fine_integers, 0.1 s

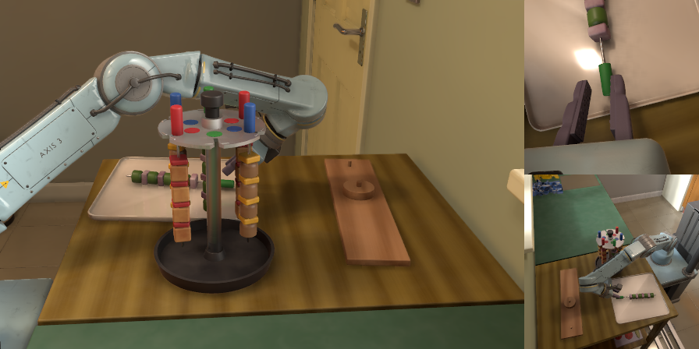R 533 296 58, -69 17 -70, 25 97 0, 23. Base. Camera 471 -729 510, 11 90 -42, 99 -11 2
53313,29563,5765,-2925,-23340,-1198,2272,0,0,0

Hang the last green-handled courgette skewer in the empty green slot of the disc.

53121,29620,4365,-3027,-23329,-1241,2272,1,7,0
